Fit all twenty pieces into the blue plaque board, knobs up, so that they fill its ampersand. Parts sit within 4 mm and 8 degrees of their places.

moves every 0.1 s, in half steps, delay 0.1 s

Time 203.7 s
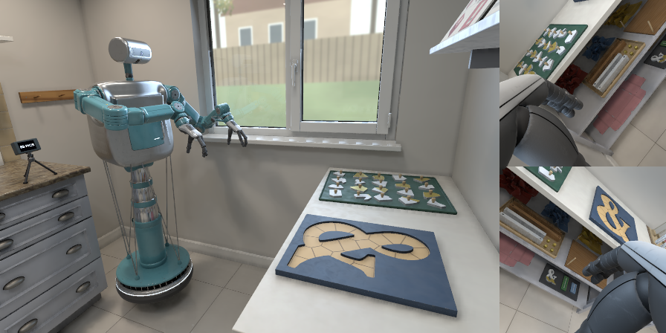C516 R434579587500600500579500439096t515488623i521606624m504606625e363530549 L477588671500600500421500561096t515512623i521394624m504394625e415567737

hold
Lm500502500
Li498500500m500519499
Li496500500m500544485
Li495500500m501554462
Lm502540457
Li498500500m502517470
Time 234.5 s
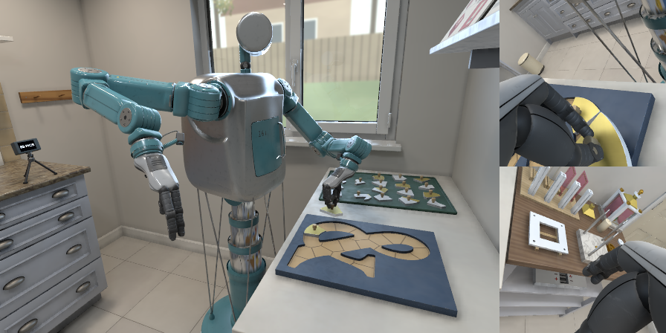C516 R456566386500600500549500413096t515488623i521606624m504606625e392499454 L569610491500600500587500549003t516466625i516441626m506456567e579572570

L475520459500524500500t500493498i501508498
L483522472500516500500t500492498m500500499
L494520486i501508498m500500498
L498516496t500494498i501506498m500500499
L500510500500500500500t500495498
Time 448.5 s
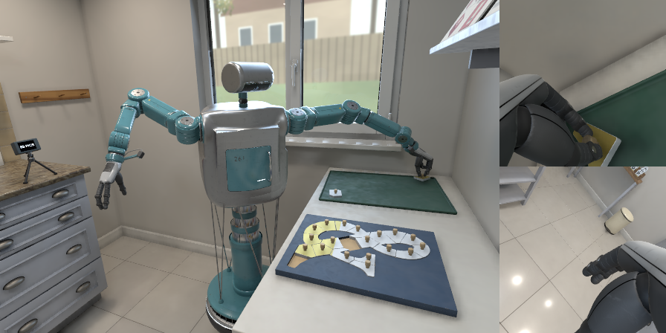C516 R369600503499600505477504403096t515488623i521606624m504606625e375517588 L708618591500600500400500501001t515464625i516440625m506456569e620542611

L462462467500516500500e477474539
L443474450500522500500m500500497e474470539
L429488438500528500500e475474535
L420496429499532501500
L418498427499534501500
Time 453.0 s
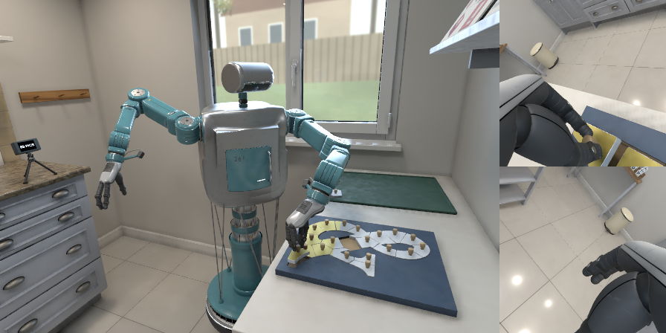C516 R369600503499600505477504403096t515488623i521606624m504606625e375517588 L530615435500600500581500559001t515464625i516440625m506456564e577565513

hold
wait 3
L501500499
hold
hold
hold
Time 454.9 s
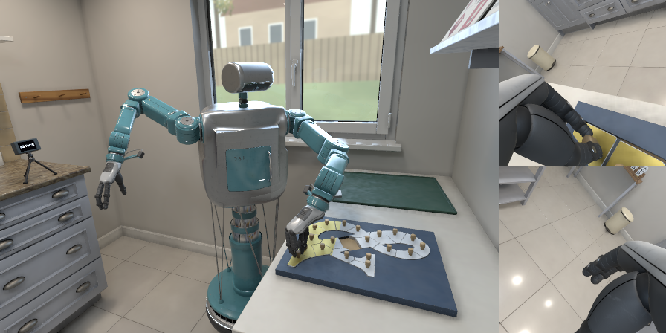C516 R369600503499600505477504403096t515488623i521606624m504606625e375517588 L530620435500600500582500557001t515464625i516440625m506456564e575568514

hold
L500502500t500497499i501503499
Lt500501500i500501500
Li500499500
Lt500501500i499498500
Lt500502500i499498500
L500498500t500503500i500497500
L500492500
L500484500t500503500i500499500m500501505
L500474500m500500504
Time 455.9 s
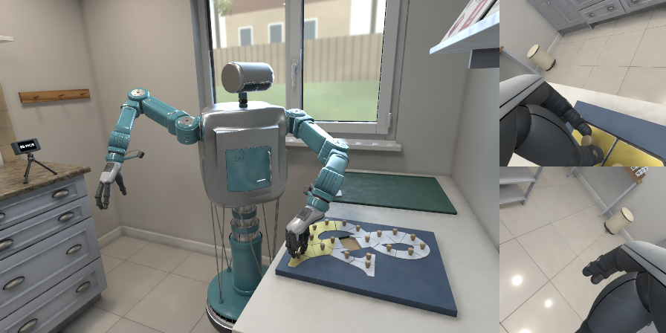C516 R369600503499600505477504403096t515488623i521606624m504606625e375517588 L530620435500600500582500557007t515468625i516436625m506456564e575568514

L501468504500502500500m500500503
L507468516499508499500m500500502e524480505
L516472531500512500500m500500502
L529480553500520500500m500500502
L537492573500528500500m500500502
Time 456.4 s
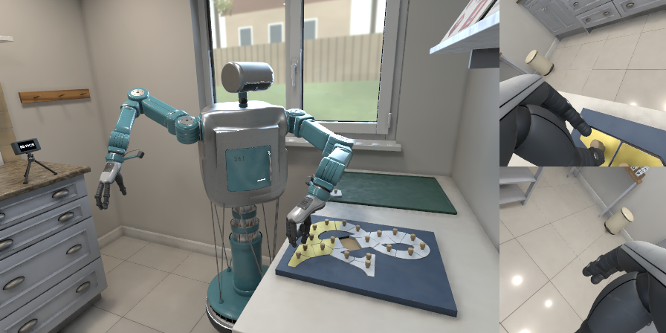C516 R369600503499600505477504403096t515488623i521606624m504606625e375516588 L532612439500600500585500553009t515470625i515436626m506457569e581564515

L544498588503534500500m500500502
L547500594503536500500m500500502
L548500596501538501500m500500502
L549500597501538501500m500500502
L549500597503538500500m500500502e556498557
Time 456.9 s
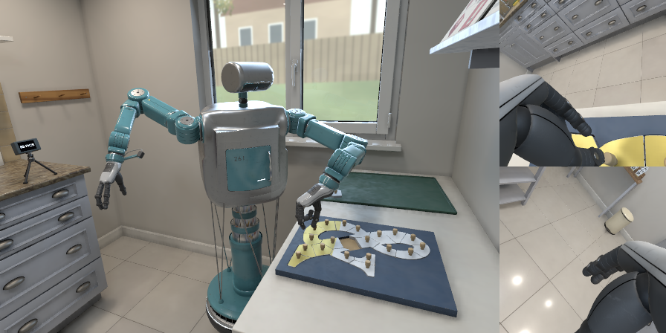C516 R369600503499600505477504403096t515488623i521606624m504606625e375517588 L544611461500600499597500525009t515470625i515436625m506457572e599567528

L548500596501538499500
L548500596503538500500
L548502596501538501500
L549500594501538501500
L551500596503538500500
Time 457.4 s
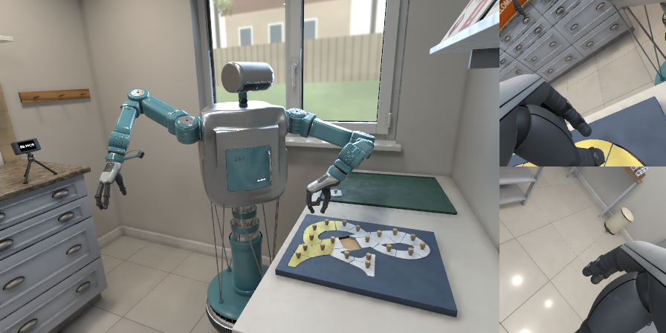C516 R369600503499600505477504403096t515488623i521606624m504606625e375517588 L557611487500600499600500491009t515470625i515436625m507457574e613567544

L549500597503538500500
L548502596500538500500
L548502596500536500500e529476567
L548500596503536500500
L549500594503538500500
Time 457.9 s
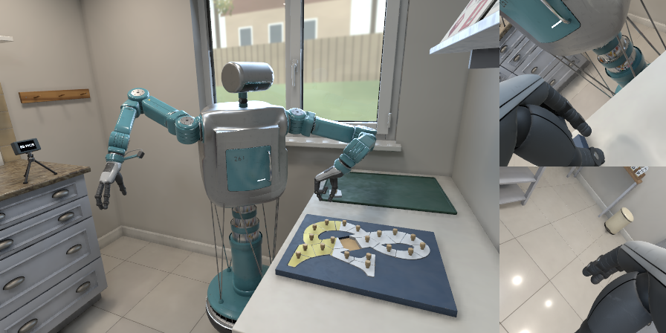C516 R369600503499600505477504403096t515488623i521606624m504606625e375517588 L570611513500600499591499458009t515470625i515436625m507457574e622563563

L549500594501538499500
L548500596501538499500
L548500596501538501500
L549502594501536501500
L547506591501534499500
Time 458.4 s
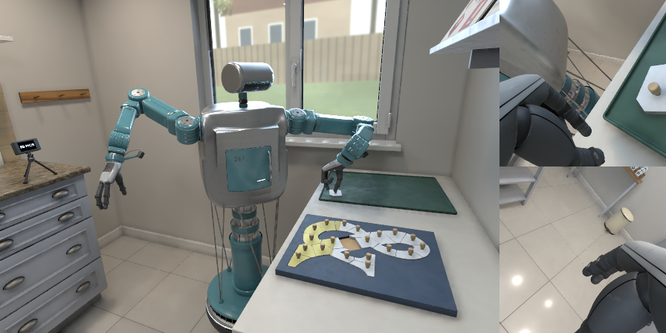C516 R369600503499600505477504403096t515488623i521606624m504606625e375516588 L583611539500600499571499429009t515470625i515436625m507457574e626555582

L541508580501532499500
L532508564503526500500
L519508540503516500500
L511506520500508500500
hold
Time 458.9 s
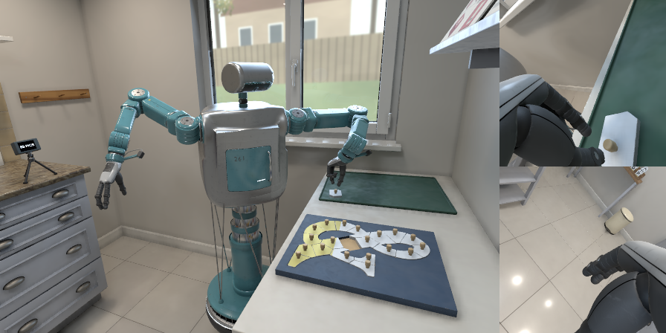C516 R369600503499600505477504403096t515488623i521606624m504606625e375517588 L592613558500600500551500414009t515470625i515436625m507457574e624546597

L501502501
hold
hold
L500512500
L500526500
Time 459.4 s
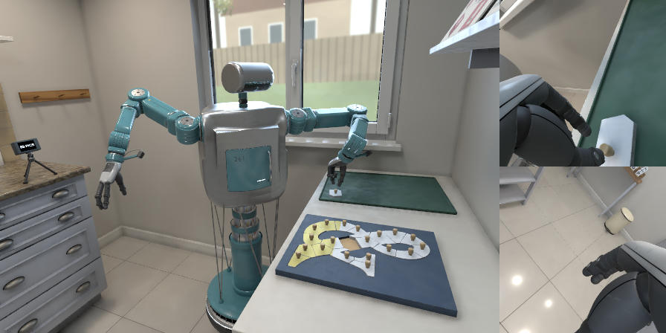C516 R369600503499600505477504403096t515488623i521606624m504606625e375517588 L593614559500600500550500413009t515470625i515436625m507457574e624546598

L500532500501500499500
L500530500
L500524500
L500518500t500496500i500503500
L500512500t500494500i500505500
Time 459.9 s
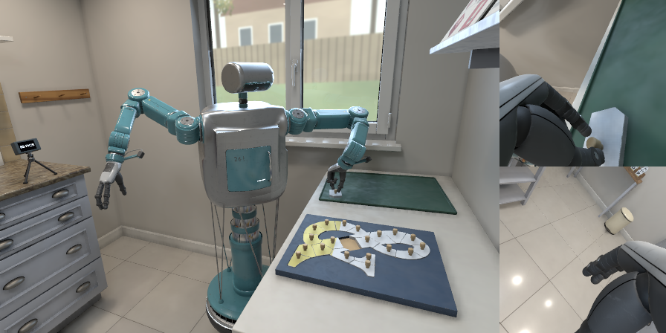C516 R369600503499600505477504403096t515488623i521606624m504606625e375517588 L593621559500600500549500413009t515470625i515436625m507457574e625548596

Lt500494500i500505500
Lt500494500i501506500
L500500500t500497499i500503499
Lt500493497i501507497m500500498
Lm500500497
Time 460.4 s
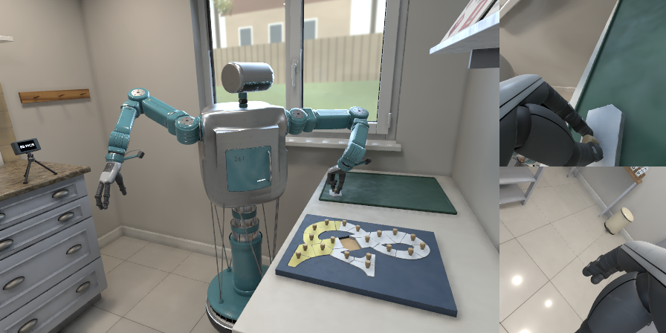C516 R369600503499600505477504403096t515488623i521606624m504606625e375517588 L593622559500600500550500413002t515465625i516440626m507457574e625549596

Lt501491498i501508498m500500497
L500498500m500500497
L500490500t501492498m500500497
L500480500
L500468500m500500497
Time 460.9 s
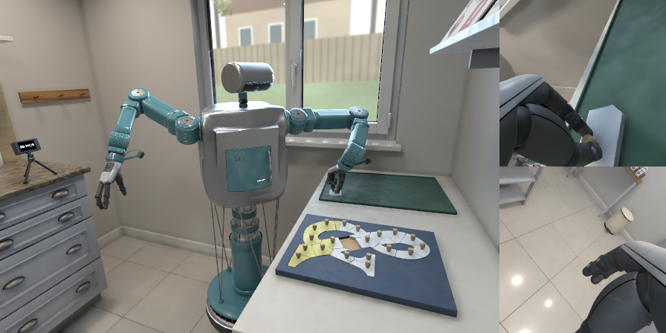C516 R369600503499600505477504403096t515488623i521606624m504606625e375517588 L593622559500600500549500413001t515464625i516440626m507456569e625549596

L499458499500496500500
L497456489500490500500m500500497
L496462482500484500500
L495474472500476500500
L495488466500468500500
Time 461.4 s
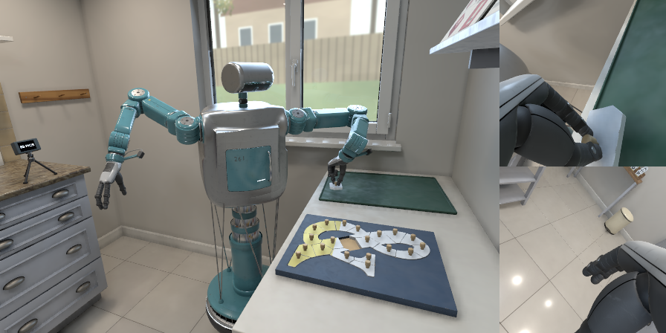C516 R369600503499600505477504403096t515488623i521606624m504606625e375517588 L593612557501600500555500417001t515464625i516440626m507456566e624546598

L494496462500464500500
L492500460500462500500
L492500460499462501500
L492500460499462501500
L492500460500462500500
